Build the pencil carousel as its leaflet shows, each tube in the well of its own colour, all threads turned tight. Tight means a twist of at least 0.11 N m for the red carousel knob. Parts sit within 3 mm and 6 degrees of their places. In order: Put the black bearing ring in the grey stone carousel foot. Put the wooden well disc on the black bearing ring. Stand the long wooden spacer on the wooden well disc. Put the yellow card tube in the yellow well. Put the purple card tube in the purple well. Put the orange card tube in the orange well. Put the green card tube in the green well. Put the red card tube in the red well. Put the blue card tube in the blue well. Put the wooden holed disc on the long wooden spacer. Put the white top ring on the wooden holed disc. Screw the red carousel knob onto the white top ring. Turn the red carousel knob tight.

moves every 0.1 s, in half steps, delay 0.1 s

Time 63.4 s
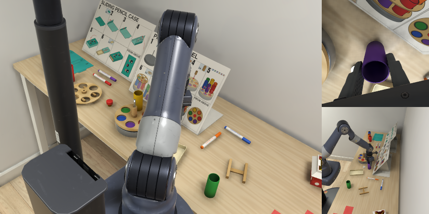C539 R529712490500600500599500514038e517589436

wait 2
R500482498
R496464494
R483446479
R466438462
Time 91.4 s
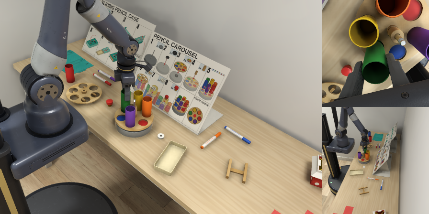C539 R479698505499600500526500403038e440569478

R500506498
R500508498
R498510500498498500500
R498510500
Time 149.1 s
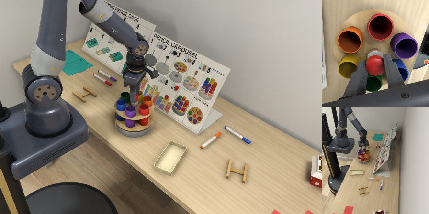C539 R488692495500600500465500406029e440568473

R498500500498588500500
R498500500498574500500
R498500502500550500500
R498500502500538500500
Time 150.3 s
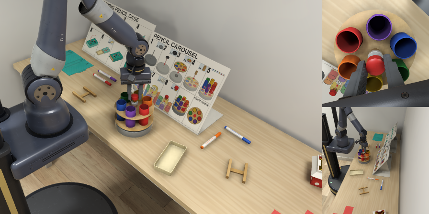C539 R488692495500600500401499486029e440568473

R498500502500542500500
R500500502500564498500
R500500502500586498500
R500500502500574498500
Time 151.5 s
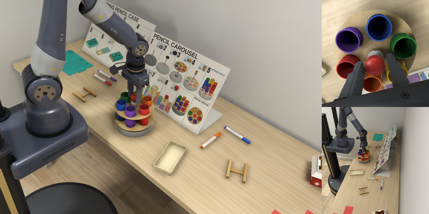C539 R488692495499600500435500576038e440568473

R500498500500492500500
R500500500500454500500
R500500500500414500500
R500500500500394500500
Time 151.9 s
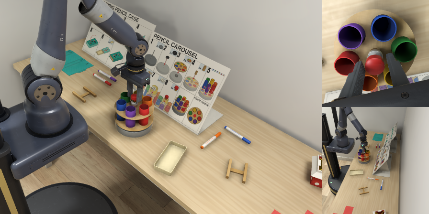C539 R488692496500600500413500550038e440568473

R500498498500390502500
R500498498502390502500
R500500500502392502500
R498500500500392500500
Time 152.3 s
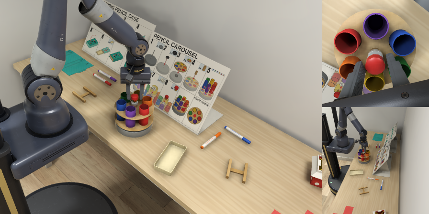C539 R488692496500600500402500481038e440568473

R500500500500390500500
R500500498500390502500
R500500498500390502500
R500498500502390502500
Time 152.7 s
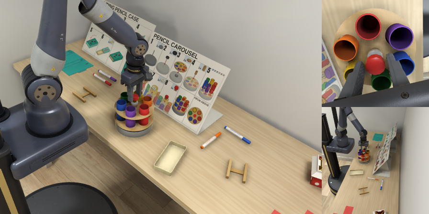C539 R488692496500600499447499415038e440568473

R500498500502390502500
R500500498500392502500
R500500498500392500500
R500500500502390500500
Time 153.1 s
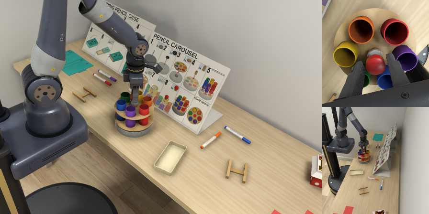C539 R488692496500600499536499407038e440568473

R498500500500390502500
R500500500500390502500
R500498500500390502500
R500498498500390500500
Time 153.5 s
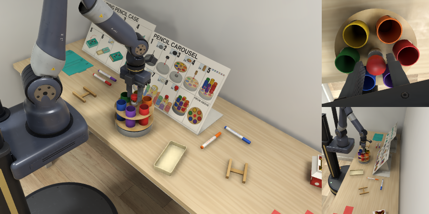C539 R488692496500600499589500454038e440568473

R500500498502390500500
R500500500502390502500
R500500500500390502500
R500500500500390500500
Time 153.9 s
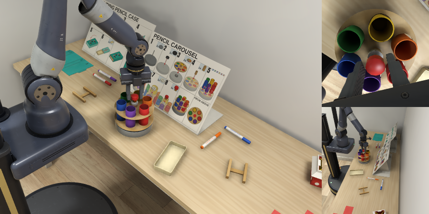C539 R488692496500600500594500534038e440568473

R498500498500390500500
R498498498500390502500
R500498500502392502500
R500500500502392502500
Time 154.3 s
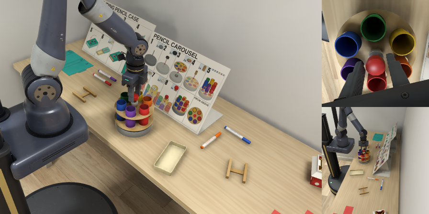C539 R488692496500600500530500595038e440568473

R500500498500398500500
R500500500500434500500
hold
hold
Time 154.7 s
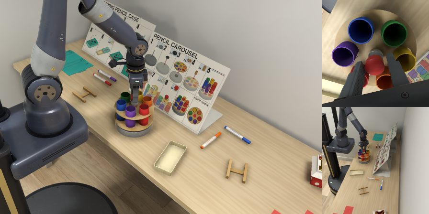C539 R488692496500600499481501598038e440568473

R500498498500500500486
hold
hold
hold
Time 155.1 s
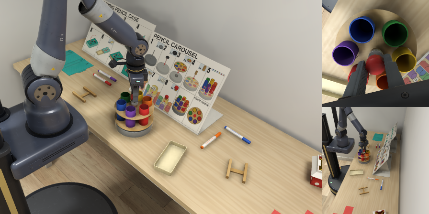C539 R488692495500600499481501598029e440568473

hold
R500500500500500500493
R500500500500500500504
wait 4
R500500500500546500500
R500500500500592498500
R500500500500610498500
R500500500500610498500
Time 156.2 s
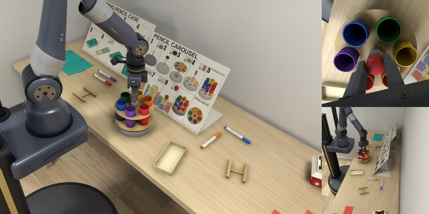C539 R488692495500600500514500599029e440568473

R500500500500610498500
R500500500498602498500
R500500500498580500500
R500500500500552500500
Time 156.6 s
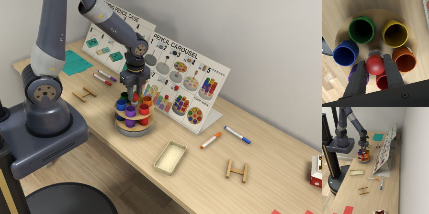C539 R488692495500600499585500552029e440568473

R500500500500540500500
R500500500500536500500
R500500500500536500500
R500500500500540500500
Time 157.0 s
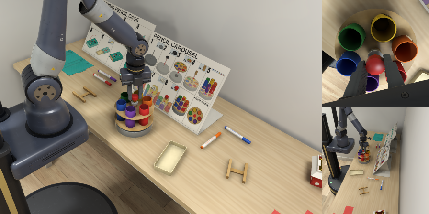C539 R488692495500600499596500527029e440568473

R500500500500566498500
R498500500500594498500
R498500500498606498500
R498500500498610498500
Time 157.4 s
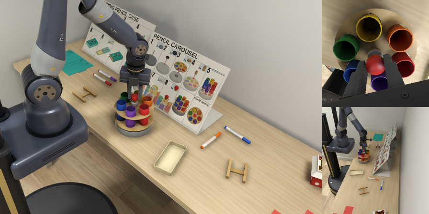C539 R488692495500600500598500479029e440568473

R498500500500610498500
R498500500500604498500
R498500500500580498500
R498500500500552500500
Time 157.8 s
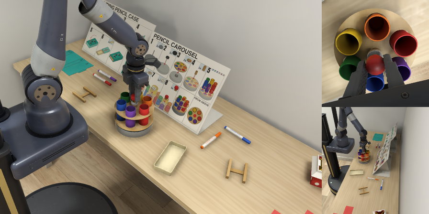C539 R488692495500600500545500411029e440568473

R498500500500538500500
R498500500500536500500
R498500500498536500500
R498500500498542500500
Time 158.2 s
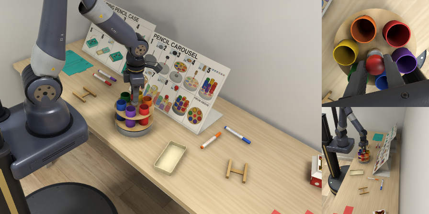C539 R488692495500600500520500402029e440568473

R498500500500566500500
R498500500500588498500
R498500500498576498500
R498500500498554500500
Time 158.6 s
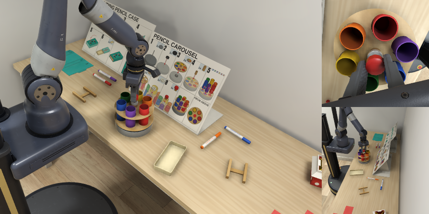C539 R488692495500600500473500404029e440568473

R498500500500540500500
R498500500500536500500
R498500500500536500500
R498500500500540500500
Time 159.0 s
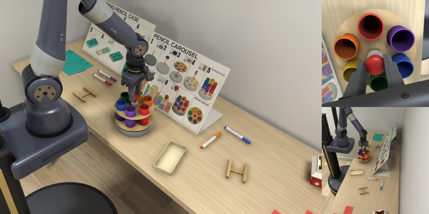C539 R488692495500600500441500419029e440568473

R498500500500566500500
R498500500500594500500
R498500500500606500500
R498500500498606498500
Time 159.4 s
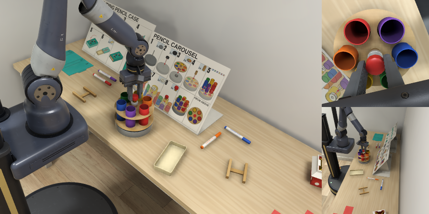C539 R488692495500600500410500456029e440568473

R498500500498580498500
R498500500500552500500
R500500500500540500500
R500500500500538500500
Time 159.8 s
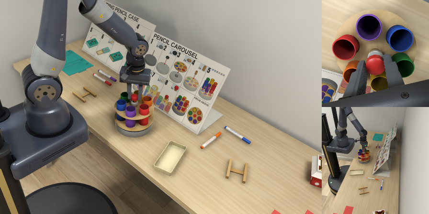C539 R488692495500600499401500514029e440568473

R500500500500536500500
R500500500500540498500
R500500500500566498500
R500500500500586498510
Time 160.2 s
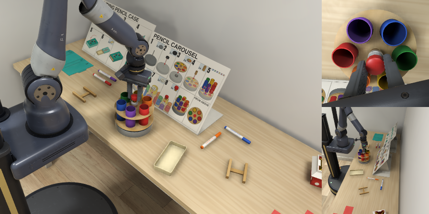C539 R488692495500600500409500542029e440568473

R500500500500562498509
hold
R498500500500504500500
R500500500500492500500
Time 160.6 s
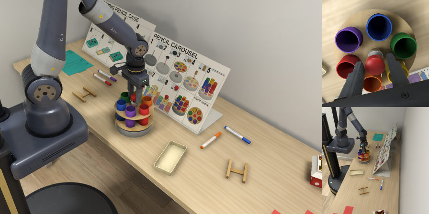C539 R488692496500600500435500576038e440568473

R500500500500454500500
R500498500500414500500
R500498498500394502500
R500500498500390502500
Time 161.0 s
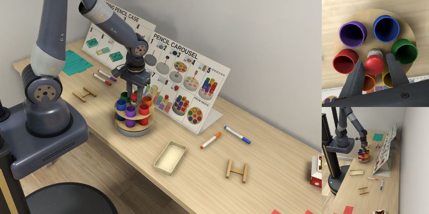C539 R488692496500600500414500551038e440568473

R500500500500390502500
R498500500502390500500
R498500498502390500500
R500500498500390502500
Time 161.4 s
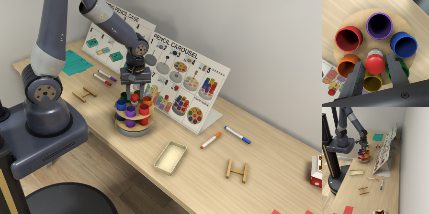C539 R488692496500600500404500471038e440568473

R502498500500390502500
R500498500500390502500
R498500498502390502500
R500500500502390502500
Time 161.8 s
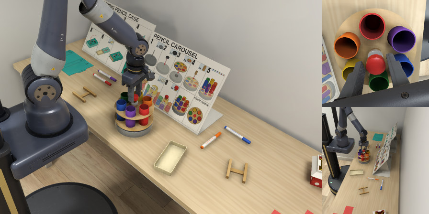C539 R488692496500600499456499410038e440568473

R500500500500392500500
R500500500500390500500
R500500498500392502500
R500498498500390502500
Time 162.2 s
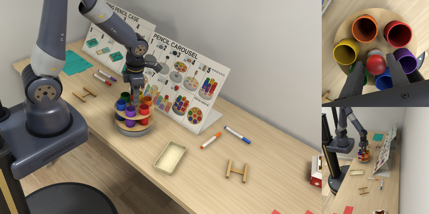C539 R488692496500600499536499407038e440568473

R500498500502390502500
R498500500502390502500
R500500498500390500500
R500500498500390500500
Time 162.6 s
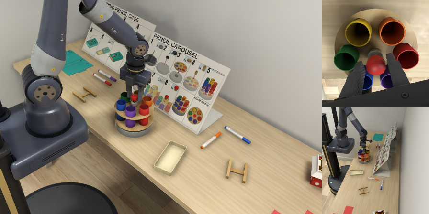C539 R488692496500600499596500472038e440568473

R500500500500390502500
R500500500500392502500
R500498500502390500500
R498498498502390500500
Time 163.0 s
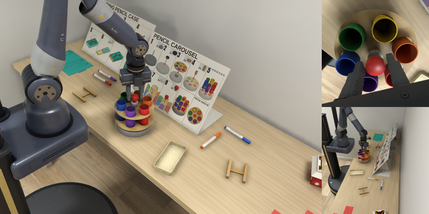C539 R488692496500600499590501543038e440568473

R500500498500390502500
R500500500500392502500
R500500500502390502500
R498498500502398500500
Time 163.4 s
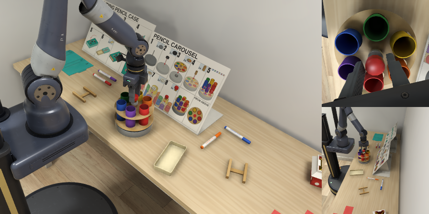C539 R488692496500600499530501595038e440568473

R500500498500436500500
hold
R500500500
R500498500500500500486
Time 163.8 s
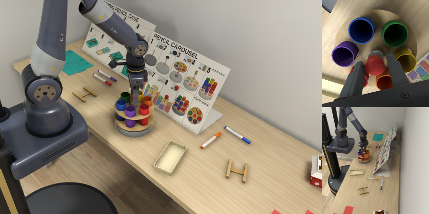C539 R488692496500600499481501598038e440568473

hold
hold
hold
hold
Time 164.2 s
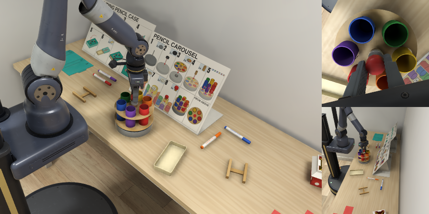C539 R488692495500600499481501598029e440568473

R500500500500500500493
R500500500502500500504
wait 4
R500500500500546500500
R500500500500592498500
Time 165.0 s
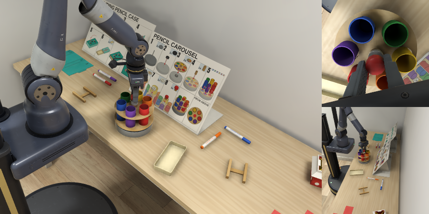C539 R488692495500600500481500598029e440568473

R500500500500608498500
R500500500500610498500
R500500500498612498500
R500500500498604498500
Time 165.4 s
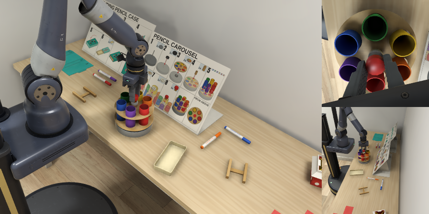C539 R488692495500600500553500585029e440568473

R500500500500578500500
R500500500500552500500
R500500500500540500500
R500500500500536500500
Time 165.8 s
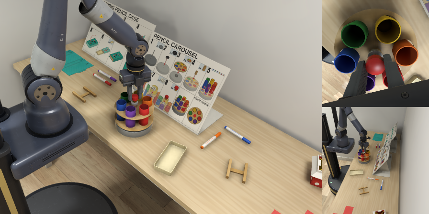C539 R488692495500600499592500540029e440568473

R500500500500536498500
R500500500500536498500
R500500500500536500500
R500500500500536500500
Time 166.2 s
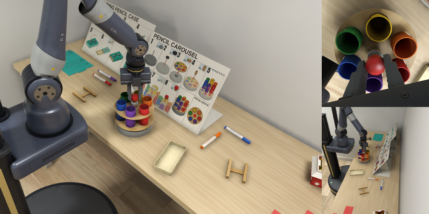C539 R488692495500600499599500513029e440568473

R500500500500536498500
R500500500500536498500
R500500500500534500500
R500500500500540500500
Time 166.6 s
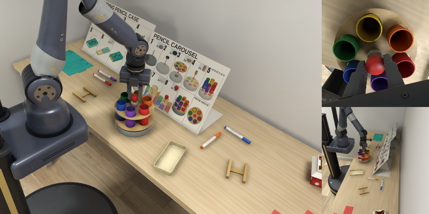C539 R488692495500600500599500486029e440568473

R498500500500566498500
R498500500498590498500
R500500500498576500500
R498500500500550500500
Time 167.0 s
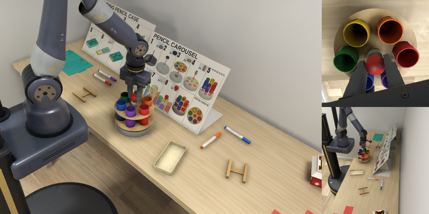C539 R488692495500600499581500441029e440568473

R498500500500540498500
R498500500500536500500
R498500500500536500500
R498500500500542500500
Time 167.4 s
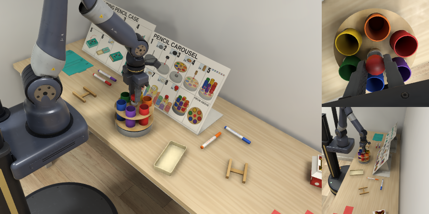C539 R488692495500600500554500416029e440568473

R498500500498566500500
R498500500498594498500
R498500500498608498500
R498500500500604500500
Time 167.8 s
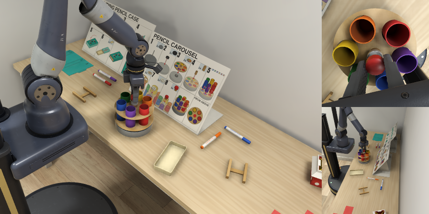C539 R488693495500600499511499401029e440568473

R498500500500580500500
R498500500500552500500
R498500500500538500500
R498500500500536500500
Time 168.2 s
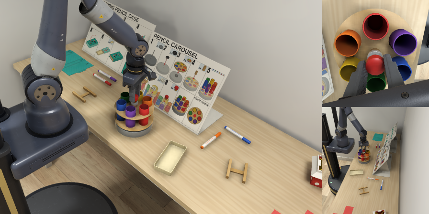C539 R488693495500600500453500412029e440568473

R498500500500536500500
R498500500498542500500
R498500500498566500500
R498500500500588498500
